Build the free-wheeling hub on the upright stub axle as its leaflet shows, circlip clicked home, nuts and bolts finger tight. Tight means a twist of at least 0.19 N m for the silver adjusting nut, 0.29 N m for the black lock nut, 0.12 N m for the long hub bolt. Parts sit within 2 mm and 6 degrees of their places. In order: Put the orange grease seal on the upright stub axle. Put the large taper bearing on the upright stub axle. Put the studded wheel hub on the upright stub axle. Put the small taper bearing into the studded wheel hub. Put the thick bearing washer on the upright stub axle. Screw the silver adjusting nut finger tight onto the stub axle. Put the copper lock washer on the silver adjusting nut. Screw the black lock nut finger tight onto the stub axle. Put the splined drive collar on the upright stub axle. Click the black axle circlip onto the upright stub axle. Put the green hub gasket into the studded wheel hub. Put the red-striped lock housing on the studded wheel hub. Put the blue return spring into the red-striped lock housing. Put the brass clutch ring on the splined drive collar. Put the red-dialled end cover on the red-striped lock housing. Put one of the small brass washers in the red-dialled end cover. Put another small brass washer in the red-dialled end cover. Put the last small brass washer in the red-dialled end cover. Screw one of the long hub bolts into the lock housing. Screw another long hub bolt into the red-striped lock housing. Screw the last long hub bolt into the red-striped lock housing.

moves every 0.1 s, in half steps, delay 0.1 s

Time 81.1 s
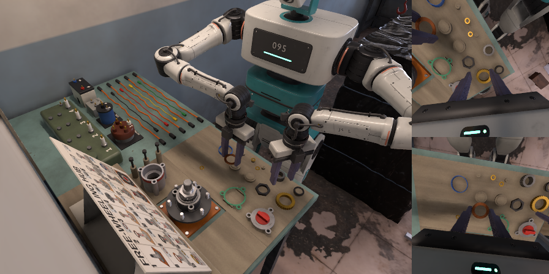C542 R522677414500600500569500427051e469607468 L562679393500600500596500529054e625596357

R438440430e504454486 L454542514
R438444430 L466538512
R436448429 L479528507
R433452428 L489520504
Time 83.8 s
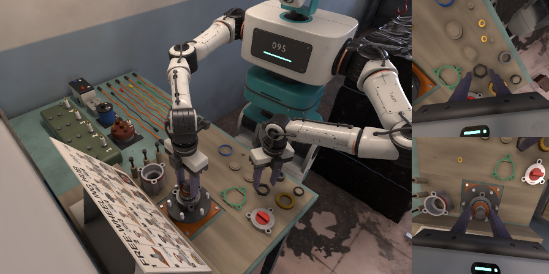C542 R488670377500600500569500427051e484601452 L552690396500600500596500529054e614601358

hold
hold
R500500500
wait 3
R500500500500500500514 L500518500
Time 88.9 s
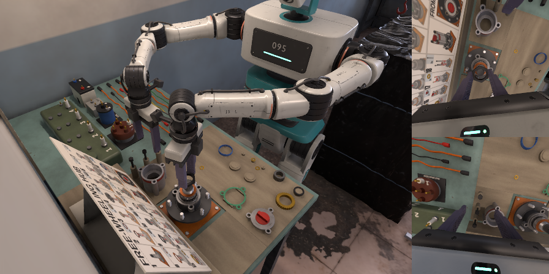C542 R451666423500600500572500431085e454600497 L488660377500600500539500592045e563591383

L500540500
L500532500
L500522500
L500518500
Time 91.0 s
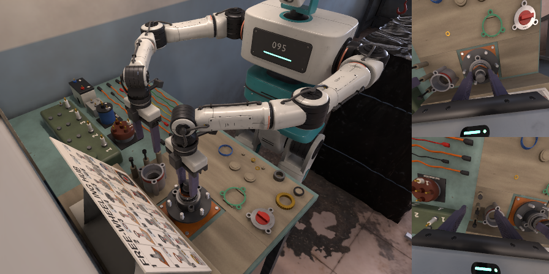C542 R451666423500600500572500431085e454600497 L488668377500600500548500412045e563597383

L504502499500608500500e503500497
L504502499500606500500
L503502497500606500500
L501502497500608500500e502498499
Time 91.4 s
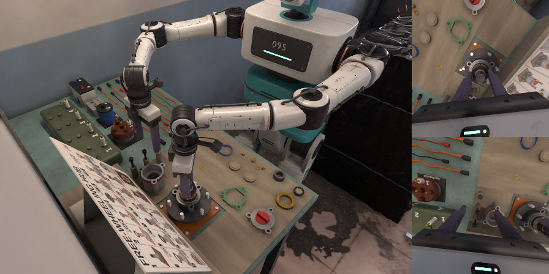C542 R451666423500600500572500430085e454599497 L488668377500600500469500405045e563597383

L501502497500608500500
L501502497500606500500
L501502497500606500500
R500500500 L501502497500608500500
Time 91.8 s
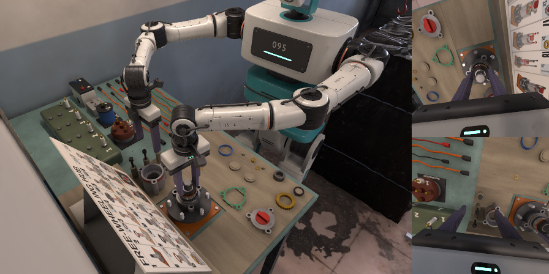C542 R451666423500600500572500431085e454599497 L488669377500600500410500457045e563597383

L501502497500608500500e504496499
L501502497500606500500
L501502497500606500500
L501502497500606500500
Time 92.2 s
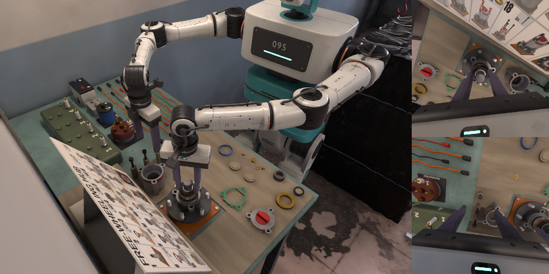C542 R451666423500600500572500431085e454599498 L488669377500600500406500535045e563597383

L501502497500608500500
L501502497500608500500e499494498
Re500502500 L499502498500600500514
L499502498500562500500
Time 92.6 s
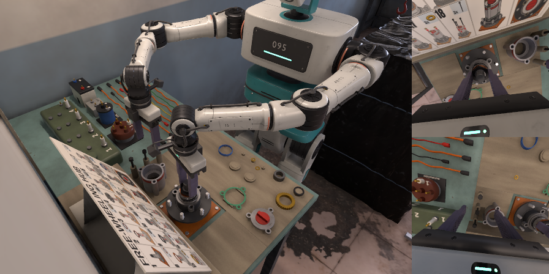C542 R452666423500600500572500431085e454600498 L488669377500600500461500592045e562596383

hold
hold
L500500500500492500500
L501500502500454500500
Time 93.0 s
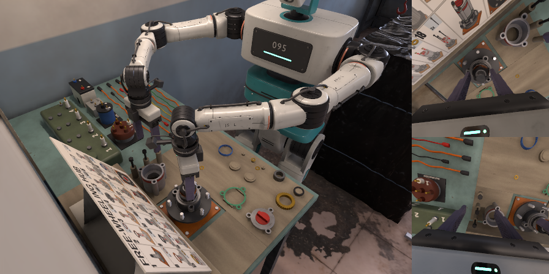C542 R451666423500600500572500431085e454599497 L488669377500600500477500597059e563596383

L500500500500412500500
L500500500500394500500
L501500502500390500500
L500500500500390500500
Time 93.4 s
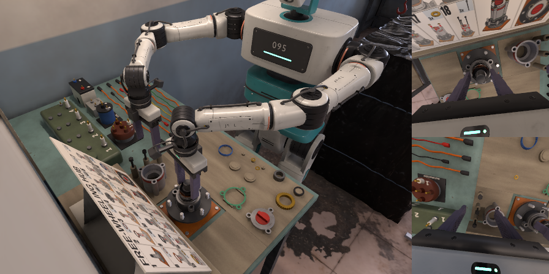C542 R451666423500600500572500431085e454599497 L488669377500600500423500564059e563597383

L500500500500390500500
L498500501500390500500e498494501
L500500500500390500500
L500498500500388500500
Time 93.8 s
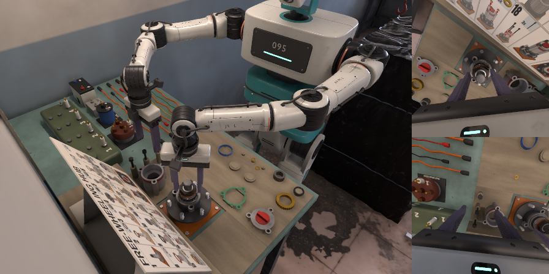C542 R451666423500600500572500431085e454600497 L488669377500600500400500497059e563597383

L500498500500388500500
L500500500500390500500
L500500500500390500500e500496500
L500500500500390500500
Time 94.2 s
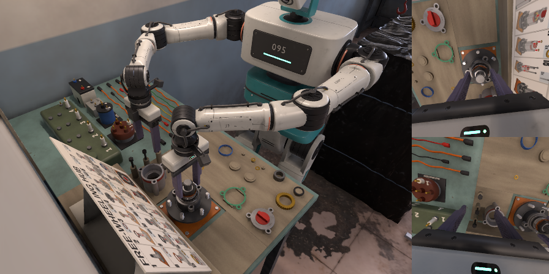C542 R451666423500600500572500431085e454600498 L488669377500600500444500417059e563597383

L500500500500390500500
L501502502502390499500
L500500500502390499500e496494501
L500500500500390500500
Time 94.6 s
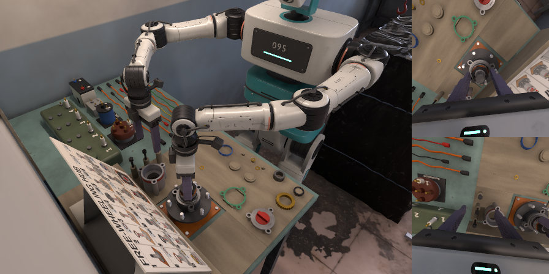C542 R451666423500600500572500431085e454600497 L488669377500600500523500403059e563597383

L500498500500390500500
L502498499500390500500
L502500499500390500500
L500500500500390500500e498494501
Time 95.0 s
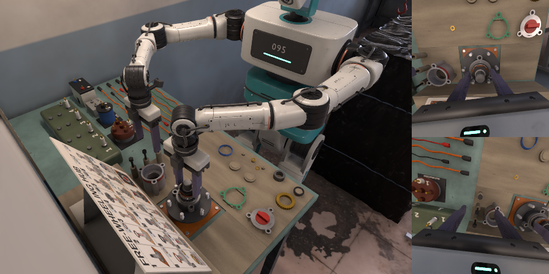C542 R451666423500600500572500431085e454600498 L488669377500600500588500452059e563597383

L500500500500388500500
L500498500500388500500
L501500502500394500500
L500500500500412500500
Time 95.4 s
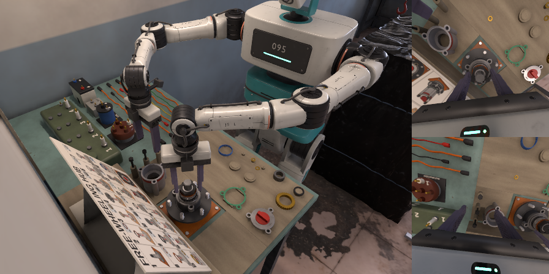C542 R451666423500600500572500431085e454600498 L488669377500600500594500533059e563596383

L500500500501434502500
L500500500501462502500e502494499
hold
hold
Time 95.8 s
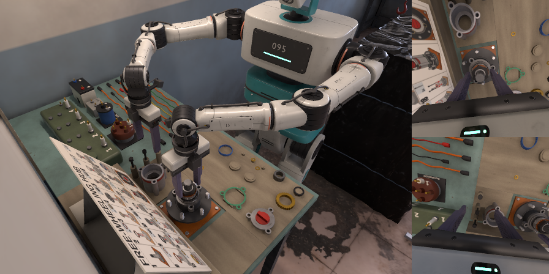C542 R451665423500600500572500430085e454598497 L488668377500600500573500568059e563595383

L500504500500500500478
hold
hold
hold
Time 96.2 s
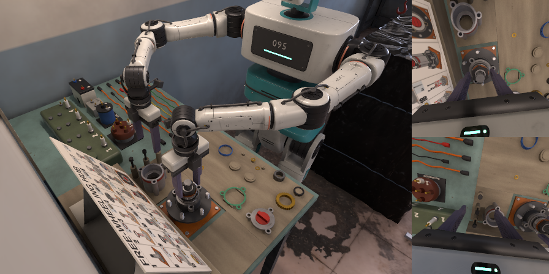C542 R451666423500600500572500431085e454599497 L488669377500600500573500568059e563596383

hold
hold
hold
hold
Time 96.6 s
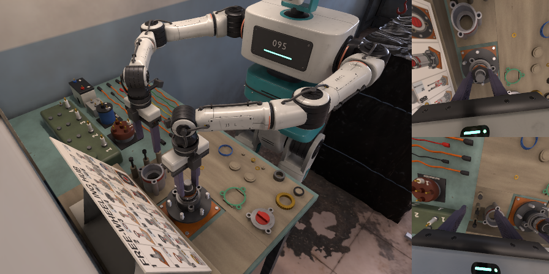C542 R451666423500600500572500431085e454599498 L488669377500600500573500568045e563596383

L500500500500546500500
L500500500500590500500
L500500500500606500500
L500500500500606500500e503496501
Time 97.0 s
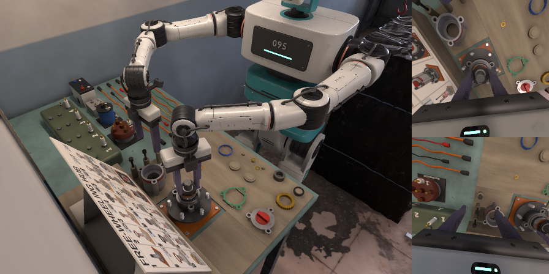C542 R451666423500600500572500431085e454599498 L488669377500600500598500522045e563597383

L502500499500606500500
L502500499500606500500
L502500499500608500500
L502500499500608500500
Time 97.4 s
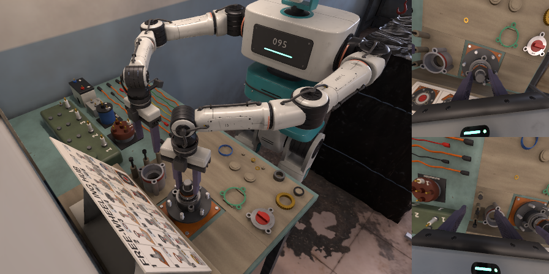C542 R451666423500600500572500430085e454598498 L488669377500600500583500445045e563597384

L502500499500606500500e501496497
L502500499500606500500
L502500499500608500500
L504500499500608500500
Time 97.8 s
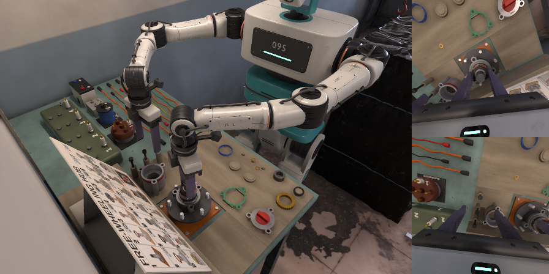C542 R451666423500600500572500431085e454599498 L488669377500600500518500402045e562597383

L504500499500606500500e502496499
L504500499500606500500
L504500499500606500500
L503500497500606500500
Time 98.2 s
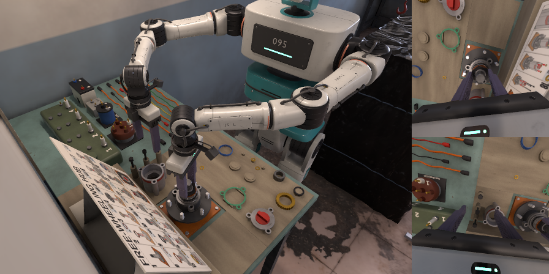C542 R451666423500600501572500430085e454598497 L488669377500600500441500419045e562597384

L503500497500606500500
L503500497500606500500e503498497
L503500497500608500500
L501500497500608500500
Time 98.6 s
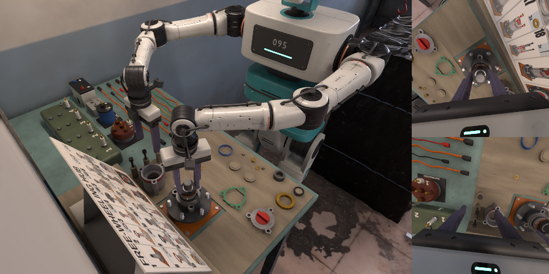C542 R451666423500600500572500431085e454599498 L488669377500600500401500486045e563597383

L501500497500606500500e504496499
L501500497500606500500
L501500497500606500500
L501500497500606500500
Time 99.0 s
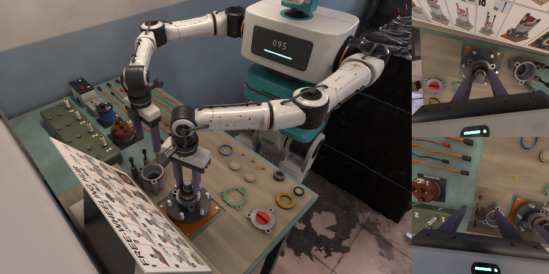C542 R451666423500600500572500431085e454599498 L488669377500600500421500562045e563597383

L501500497500606500500e504496499
L501500497500600500514
L499500498500562500500
L499500498500522500500
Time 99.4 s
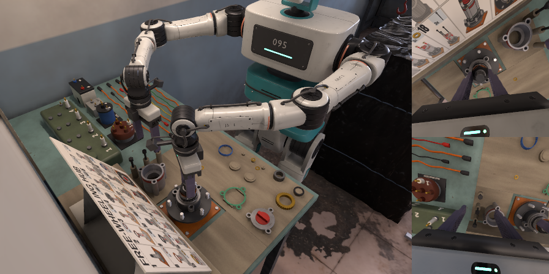C542 R451666423500600500572500430085e454598498 L488669377500600500476500597045e563597383

hold
hold
hold
L501498502500492500500
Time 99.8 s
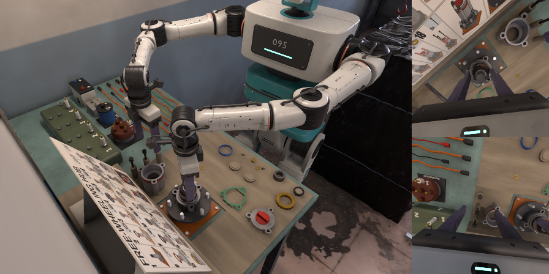C542 R451666423500600500572500431085e454598497 L488669377500600500478500598059e563597383

L501500502500454500500
L500500500500412500500
L500500500500392500500e502498499
L500500500500390500500
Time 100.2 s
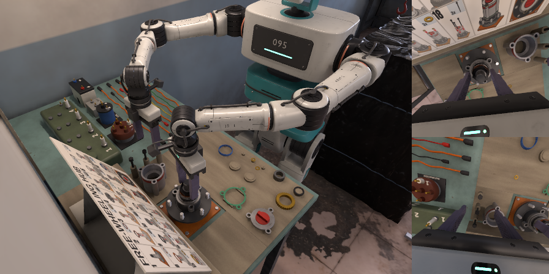C542 R451666423500600500572500431085e454598497 L488669377500600500430500572059e563597383

L500500500500390500500
L500500500500390500500e502498499
L500500500500390500500
L500500500500390500500
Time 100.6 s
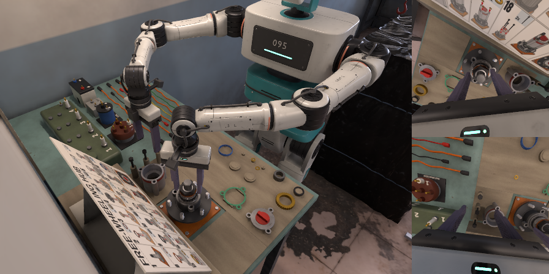C542 R451666423500600500572500431085e454598498 L488669377500600500400500507059e563597383

L500500500500390500500e498498501
L500500500500390500500
L500500500500388500500
L500502500500388500500e500498500
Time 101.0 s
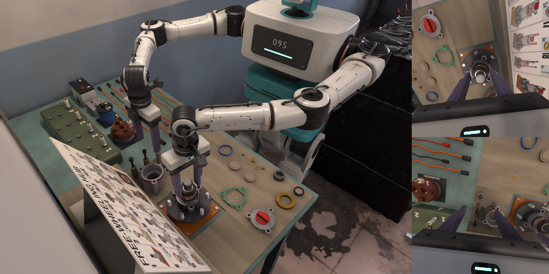C542 R451666423500600500572500430085e454598498 L488669377500600500435500424059e563597383

L500500500500390500500
L500498500500390500500
L501500502502390499500
L500500500502390499500e501496502
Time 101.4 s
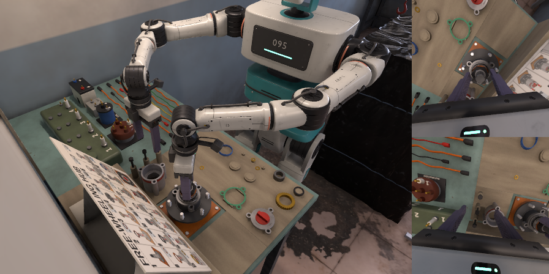C542 R451666423500600500572500431085e454598498 L488669377500600500513500401059e563597383

L500500500500390500500
L500500500500390500500
L501502502500390500500
L500500500500390500500e497494499
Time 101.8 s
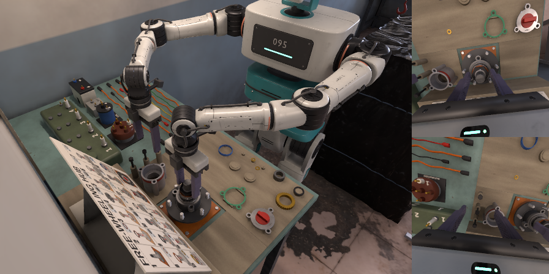C542 R451666423500600500572500431085e454598498 L488669377500600500582500443059e563597383

L500498500500390500500
L500498500500390500500
L500498500500390500500
L500502500500392500500
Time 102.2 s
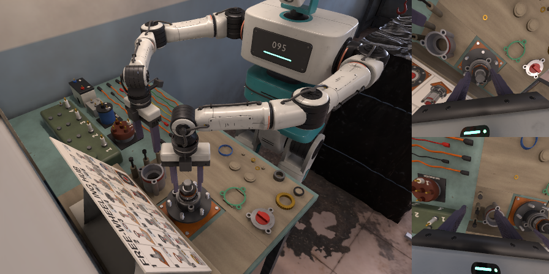C542 R451665423500600500572500431085e454599498 L488669377500600500597500522059e563596383

L500502500500410500500e503496501
L500500500500434500500
L500500500501462502500
hold
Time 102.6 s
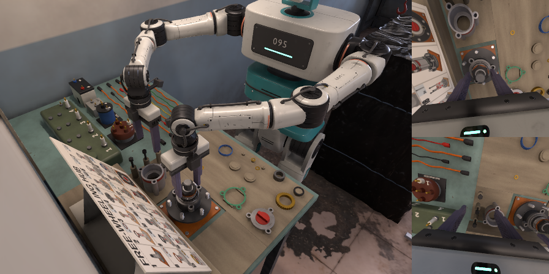C542 R451666423500600501572500430085e454598497 L488669377500600500574500568059e563596383

hold
L500498500500502500478
hold
hold
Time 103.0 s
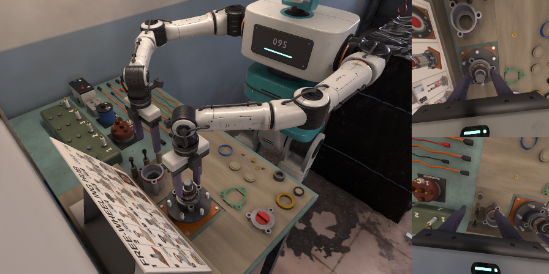C542 R451666423500600500572500431085e454598498 L488669377500600500573500568059e563596383

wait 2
L500500500
hold
L500500500500500500491
hold
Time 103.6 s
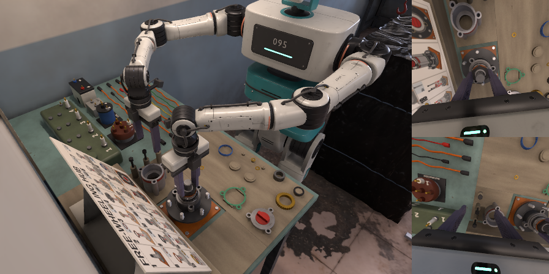C542 R451666423500600500572500431085e454598498 L488669377500600500574500568045e563596383

hold
L500500500500544500500
L500500500500590500500
L500500500500606500500
L500500500500606500500
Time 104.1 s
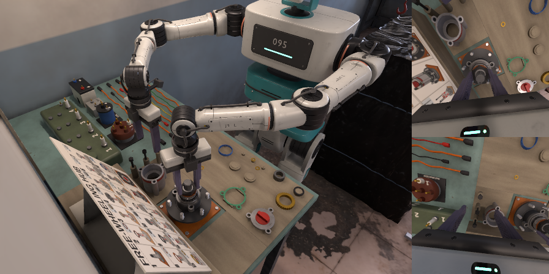C542 R451666423500600500572500431085e454598498 L488669377500600500598500521045e563597383

L500500500500606500500e498494501
L502500499500606500500
L502500499500606500500
L502500499500608500500
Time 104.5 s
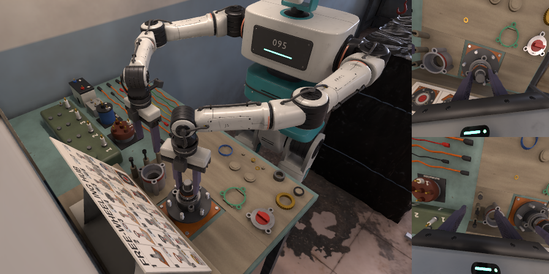C542 R451666423500600500572500431085e454598498 L488669377500600500583500445045e563597383

L502500499500608500500e500496500
L502500499500606500500
L502500499500606500500
L504500499500606500500
